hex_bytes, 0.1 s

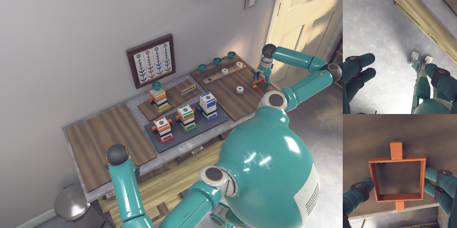R 439 1081 1092, 1 100 1, -34 0 94, 66, tips 0 -44 145, 12 40 147, -12 40 147. L -231 936 422, 0 100 0, 40 0 92, 70, tips 0 45 145, 12 -43 147, -12 -43 147. Base. Camera 1117, -6 77 64, 100 8 0

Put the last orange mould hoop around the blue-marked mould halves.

85E7F3789800800800977800800800800800800800800800800800800800800800702800800800800800800800800800800800800
